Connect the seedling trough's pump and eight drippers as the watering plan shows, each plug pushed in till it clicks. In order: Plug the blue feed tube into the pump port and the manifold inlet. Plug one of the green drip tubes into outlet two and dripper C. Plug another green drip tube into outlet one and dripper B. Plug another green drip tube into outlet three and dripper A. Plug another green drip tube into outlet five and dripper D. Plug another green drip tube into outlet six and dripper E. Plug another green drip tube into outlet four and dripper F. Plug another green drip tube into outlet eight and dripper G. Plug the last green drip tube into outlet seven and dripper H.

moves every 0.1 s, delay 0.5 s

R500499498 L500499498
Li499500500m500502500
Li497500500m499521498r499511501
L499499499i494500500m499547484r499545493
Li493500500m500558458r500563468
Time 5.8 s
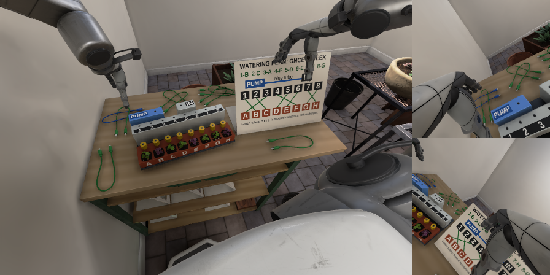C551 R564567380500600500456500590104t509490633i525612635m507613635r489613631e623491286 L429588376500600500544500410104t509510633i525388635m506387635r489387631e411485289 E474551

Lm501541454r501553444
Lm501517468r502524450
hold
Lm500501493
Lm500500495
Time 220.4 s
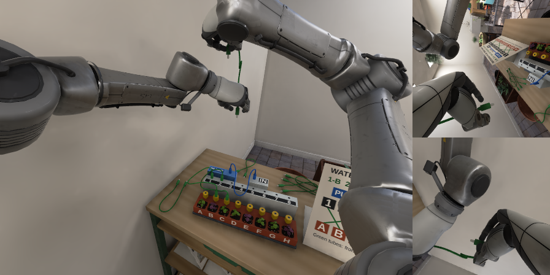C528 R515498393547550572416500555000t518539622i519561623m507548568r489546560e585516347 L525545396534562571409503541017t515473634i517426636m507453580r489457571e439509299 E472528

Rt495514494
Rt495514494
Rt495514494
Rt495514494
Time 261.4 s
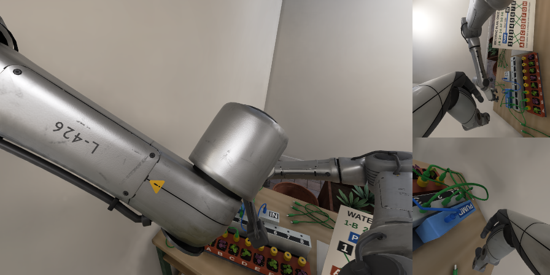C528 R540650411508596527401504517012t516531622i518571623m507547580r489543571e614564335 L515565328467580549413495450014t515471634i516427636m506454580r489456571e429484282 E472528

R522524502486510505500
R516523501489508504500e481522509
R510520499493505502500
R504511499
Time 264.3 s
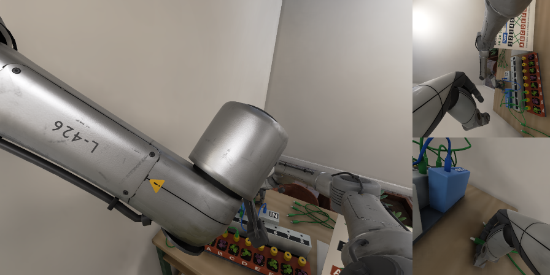C528 R562680413488598483411497545002t517537622i519565624m507547580r489543571e601588339 L515564328467580549414495450014t515471634i516427636m506454580r489456571e429484282 E472528

Rt503526487i504475484m500500497r500500497
Rt502520492i503480489m500500497r500500497
Rt501515495i502485493m500500497r500500497
Rt501512496i502488494m500500497r500501497
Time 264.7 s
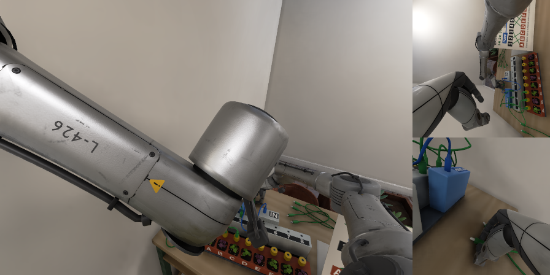C528 R562680413488598483411497545000t518539622i520562623m507547579r489544570e601588339 L515564328467580549413495450014t515471634i516427636m506454580r489456571e429484282 E472528

Rt501513496m500500497r500501497
Rt501513495m500500497r500501497
R500498499t501513495m500500497r500501497
R501493499t501516494i502485492m500501497
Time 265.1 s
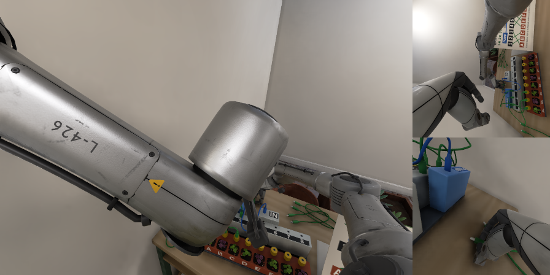C528 R562680413488598483411497545000t518540621i519562623m507547575r489544566e601588339 L515564328467580549413495450014t515471634i516427636m506454580r489456571e429484282 E472528

R501487499501501499500t501515494r500501498
R502479499502502498500t501513495i503488494m500501498r500502499
R503474499503502498500t501513495m500501499
R503468499505502498500t501513495e516473497
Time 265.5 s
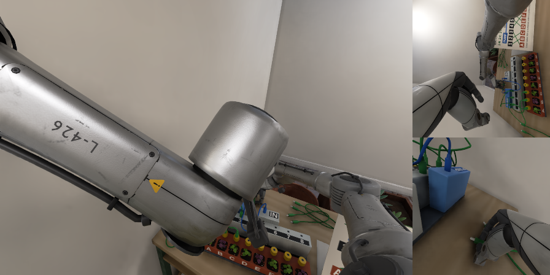C528 R562680413488598483411497545000t518540622i519562623m507547571r489545562e601588339 L515564328467580549414495450014t515471634i516427636m506454580r489456571e429484282 E472528

R503464500507503497500t501513495
R504459503509505496500t501514495i501486493
R506456504510506496500t501514495
R508451507512506495500t501514495
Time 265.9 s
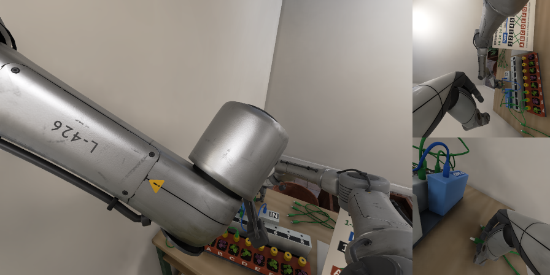C528 R563675413490598484411498546000t518540622i519562623m507548568r489547560e604584337 L515564328467580549413495450014t515471634i516427636m506454580r489456571e429484282 E472528

R509449508513507494500t501514494i501487493
R510449511515508494500t501513495
R511450513517509495500t502515494i502486493
R512451515518508495500t502518493i503483491
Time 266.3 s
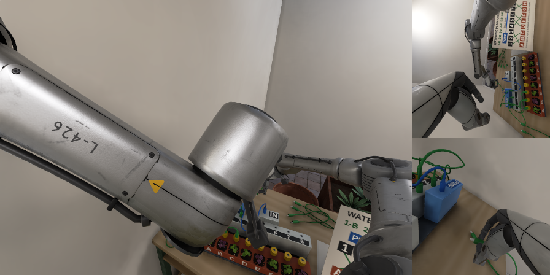C528 R564660415494600496414497551000t518540622i521562623m507549567r489547560e613570334 L515565328467580549414495450014t515471634i516427636m506454580r489456571e429484282 E472528

R511452515517507495500t502520491i503481489
R512453515517507495500t502523489i503478486
R512453516518507495500t503526487i505476484
R512451516518506495500t504528485i506474482
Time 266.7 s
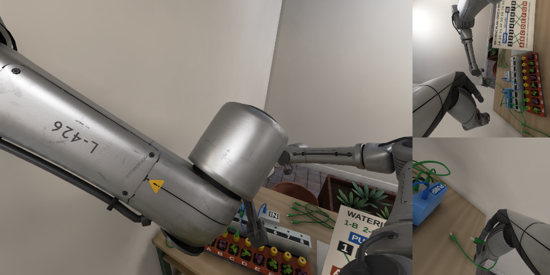C528 R569640421503599515419494559000t518540622i519562623m507549567r489547560e620552329 L515565328467580549414495450014t515471634i516427636m506454580r489456571e429484282 E472528

R511449516518504495500t503528486
R508447514518503495500t503527486
R506447511518502494500t503527487
R502447508518501494500t503527487
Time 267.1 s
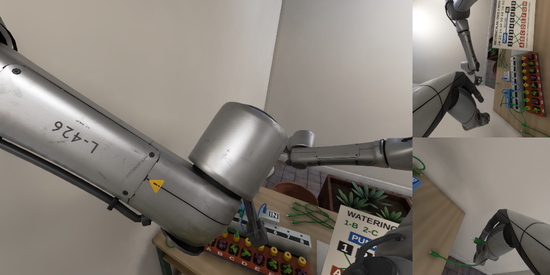C528 R574620428513592537425485564000t518540621i519562623m507549567r489547560e624543322 L515565328467580549413495450014t515471634i516427636m506454580r489456571e429484282 E472528

R498447504518499494500t503527487
R493447500517498493500t503527486
R488448496517496493500t503527486
R483450491516494493500t503527486
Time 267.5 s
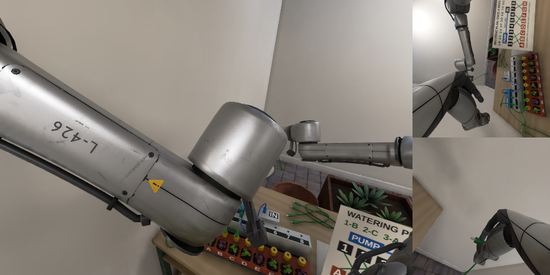C528 R578599436521579557427474563000t518541621i519562623m507549567r489547560e627542317 L515565328467580549413495450014t515471634i516427636m506454580r489456571e428484282 E472528

R480454487515493493500t503527487
R475457482514491493500t503527487
R472461478514490493500t503527487
R469465474512489493500t503527486
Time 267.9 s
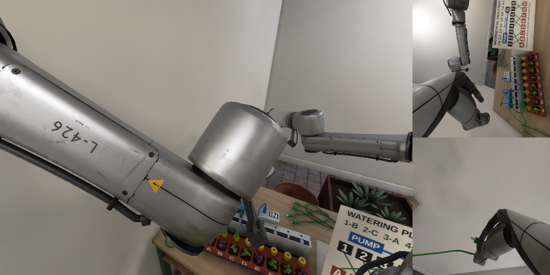C528 R575577438526561575422467554000t518541621i519562623m507549567r489547560e629540314 L515565328467580549413495450014t515471634i516427636m506454580r489456571e428484282 E472528

R467470470511488493500t503527486
R464474466510486493500t503527487
R464479464509486493500t503527487
R464483462508485492500t503527487
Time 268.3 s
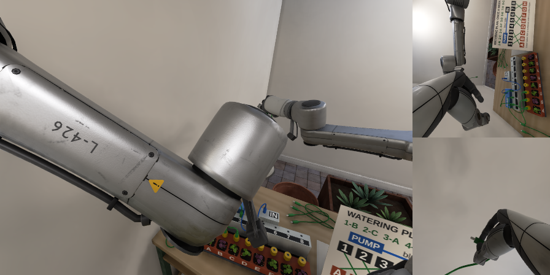C528 R565558433521542588414466537000t518541621i519562623m507549567r489547560e630541311 L515565328467580549413495450014t515471634i516427636m506454580r489456571e428484282 E472528

R465488460507485492500t503527487
R468491460505486493500t503527487
R470493461504487494500t503527487
R473495464504488494500t503527487
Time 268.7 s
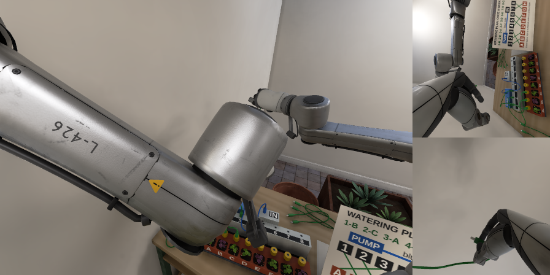C528 R550546421508526596406471516000t518541621i519562623m507549567r489547560e632543309 L515565328467580549413495450014t515471634i516427636m506454580r489456571e429484282 E472528

R477497469503489495500t503527487
R481498474502490496500t503527487
R485499478501492497500t502527487
R489499481501494497500t502522490i505477486
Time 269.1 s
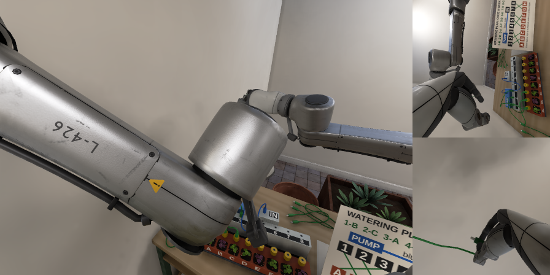C528 R536541406491517598402481494000t518541621i519562623m507549567r489547560e634543306 L515565328467580549413495450014t515471634i516427636m506454580r489456571e429484283 E472528

R491498485501496497500t501517493i504482490m500501499r499500499
R494498490501497498500t500512496i502487494
Rt500512496
Rt500512495m500499500
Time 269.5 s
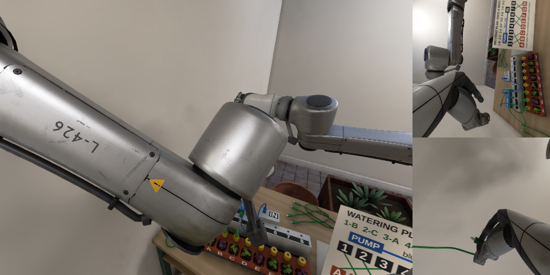C528 R526540394477514596403488479000t518541621i519562623m507549567r489547560e634541305 L515565328467580549413495450014t515471634i516427636m506454580r489456571e429484283 E472528

Rt500512495i503487493m500499501r501500501
Rt500513495
Rt500513495
Rt500512495
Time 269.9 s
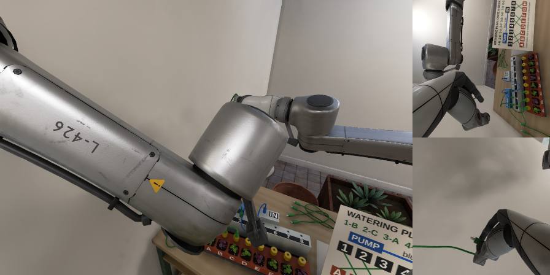C528 R523540389473514595404491474000t518540622i519562624m507550566r488547559e634539304 L515565328467580549414495450014t515471634i516427636m506454580r489456571e429484283 E472528

Rt500512495
Rt500512495
Rt500513495
Rt500513495
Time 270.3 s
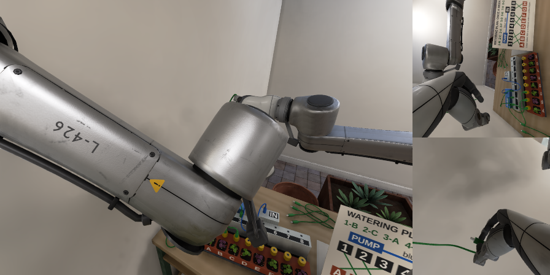C528 R523540389473514595404491474000t518540622i520562624m507549567r489547560e634539304 L515565328467580549414495450014t515471634i516427636m506454580r489456571e429484283 E472528

Rt500512495
Rt500512495
Rt500512495
Rt500513495
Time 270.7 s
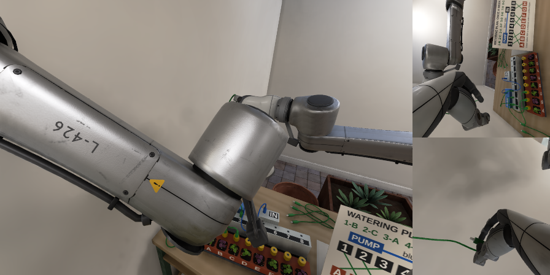C528 R523540389473514595404491474000t518540622i520562623m507549567r489547560e634539304 L515565328467580549413495450014t515471634i516427636m506454580r489456571e429484283 E472528

Rt501513495
Rt501513495
Rt501512495
Rt501512496
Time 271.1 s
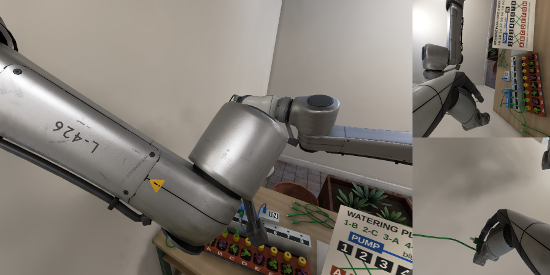C528 R523540389473514595404491474000t518540622i520562623m507549567r489547560e634539304 L515565328467580549414495450014t515471634i516427636m506454580r489456571e429484283 E472528

Rt501512496
Rt501513495
Rt501513495
Rt501513495
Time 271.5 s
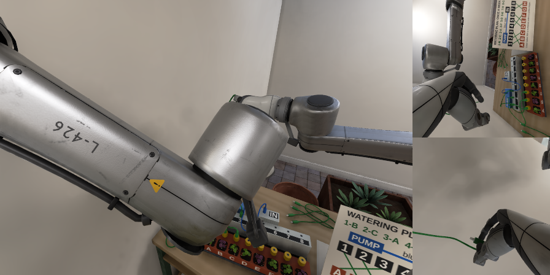C528 R523540389473514595404491474000t518540622i520562623m507549567r489547560e634539304 L515565328467580549414495450014t515471634i516427636m506454580r489456571e429484283 E472528

Rt501513495
Rt501513495
Rt501513495
Rt501513495
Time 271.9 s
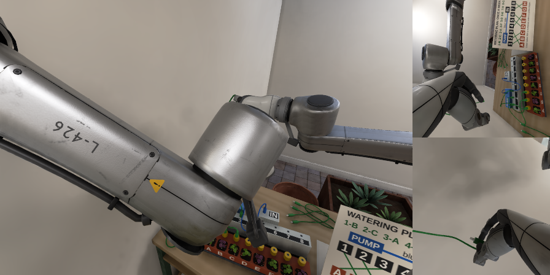C528 R523540389473514595404491474000t518540622i520562623m507549567r489547560e634539304 L515565328467580549414495450014t515471634i516427636m506454580r489456571e429484283 E472528

Rt501513495
hold
hold
hold
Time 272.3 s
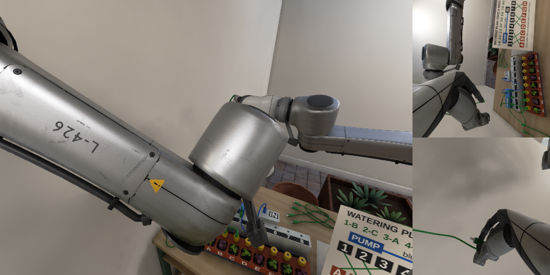C528 R523540389473514595404491474000t518540622i520562623m507549567r489547560e634539304 L515565328467580549414495450014t515471634i516427636m506454580r489456571e429484283 E472528

hold
hold
hold
hold
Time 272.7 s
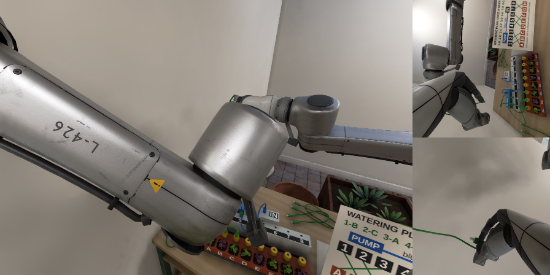C528 R523540389473514595404491474000t518540622i520562623m507549567r489547560e634539304 L515565328467580549414495450014t515471634i516427636m506454580r489456571e429484283 E472528

hold
hold
hold
hold
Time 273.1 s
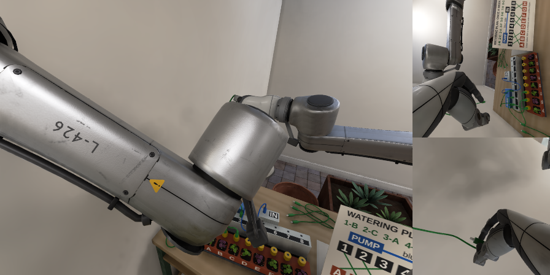C528 R523540389473514595404491474000t518540622i520562623m507549567r489547560e634539304 L515565328467580549414495450014t515471634i516427636m506454580r489456571e429484283 E472528

hold
hold
hold
hold
hold
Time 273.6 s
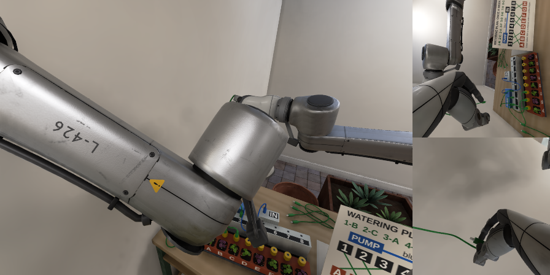C528 R523540389473514595404491474000t518540622i520562623m507549567r489547560e634539304 L515565328467580549413495450014t515471634i516427636m506454580r489456571e429484283 E472528

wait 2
L504504506500502501500t500502500i500499500
L509510514499504501500
L513517523499505501500
L514522530500505501500
L516525536501504501500
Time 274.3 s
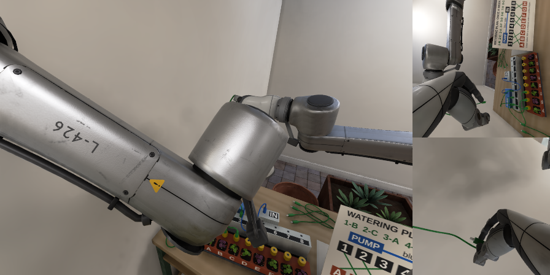C528 R523540389473514595404491474000t518540622i520562623m507549567r489547560e634539304 L515565328467580549414495450014t515471634i516427636m506454580r489456571e429484283 E472528

L516527538502504500500
R500498497 L516527539503505499500e515534522
L516528540504506499500e515536521
L516528540505506499500e514539520
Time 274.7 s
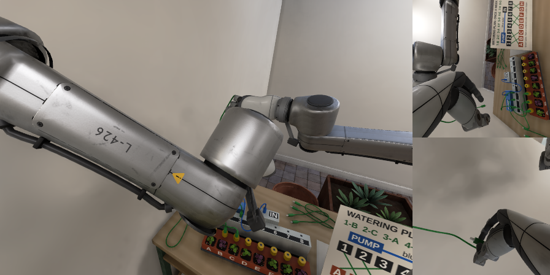C528 R523540390473514595404491474000t518540622i520562623m507549567r489547560e634539304 L519570336468580550411493455017t515473634i516426636m506453581r489456571e431489287 E472528

L516528539505506498500e512545520
L515529538506507498500e505557521
L514530538507508498500e504560519
L512531537508509497500e504557515
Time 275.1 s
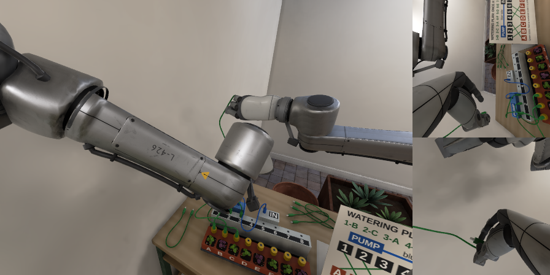C528 R523540389473514595404491474000t518540622i520562623m507549567r489547560e634539304 L526581352470579553409493460017t515473634i516426636m506453581r489456571e437501295 E472528

L510529534508510497500
L504525531508510497500
L499520528507509498500
L495512524505506498500
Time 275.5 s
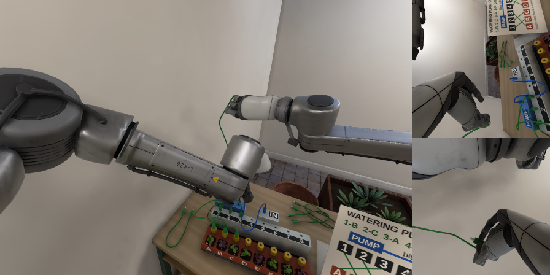C528 R523540389473514595404491474000t518540622i520562623m507549567r489547560e634539304 L533593369476576560405496468017t515473634i516426636m506453581r489456571e442518303 E472528

L494505518503504499500
L495500510
hold
hold
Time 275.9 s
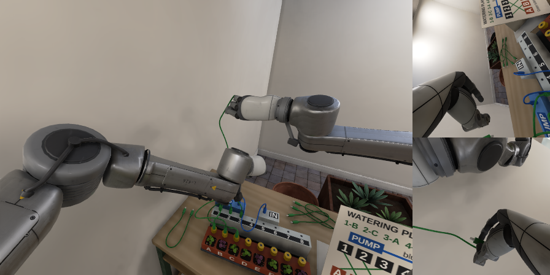C528 R523540389473514595404491474000t518540622i520562623m507549567r489547560e634539304 L536604384487570570402501480017t515473634i516426636m506453581r489456571e444538307 E472528

hold
hold
hold
L499499499
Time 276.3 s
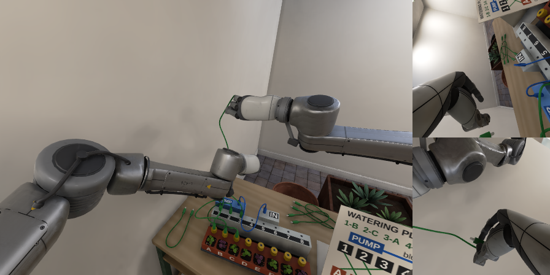C528 R523540389473514595404491474000t518540622i520562623m507549567r489547560e634539303 L535607391491568573401503485017t515473634i516426636m506453581r489456571e443545308 E472528

L498500498
L499500498
L499499498
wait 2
Rt504513495 L491498502500500499500
